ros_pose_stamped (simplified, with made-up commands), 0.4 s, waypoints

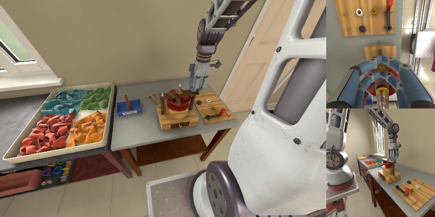R 729 -89 229, 0 -1 -100, -100 3 0, 0, tips 20 -2 145, 18 4 146, -18 1 145, -18 -5 145. Camera 303 174 583, 67 -14 -73, -21 -98 0
pose: {position: {x: 0.7293, y: -0.0893, z: 0.2290}, orientation: {x: 0.695, y: -0.719, z: 0.001, w: 0.003}}
gripper: {position: 0.0000}
thumb: {thumb_x: 0.0197, thumb_y: -0.0017, thumb_z: 0.1446}
index: {index_x: 0.0184, index_y: 0.0044, index_z: 0.1462}
middle: {middle_x: -0.0184, middle_y: 0.0010, middle_z: 0.1447}
ring: {ring_x: -0.0184, ring_y: -0.0049, ring_z: 0.1449}

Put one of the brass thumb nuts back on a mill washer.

pose: {position: {x: 0.7298, y: -0.0890, z: 0.2287}, orientation: {x: 0.841, y: -0.541, z: 0.001, w: 0.001}}
gripper: {position: 0.0200}
thumb: {thumb_x: 0.0185, thumb_y: -0.0173, thumb_z: 0.1466}
index: {index_x: 0.0184, index_y: 0.0174, index_z: 0.1469}
middle: {middle_x: -0.0184, middle_y: 0.0199, middle_z: 0.1476}
ring: {ring_x: -0.0184, ring_y: -0.0174, ring_z: 0.1471}
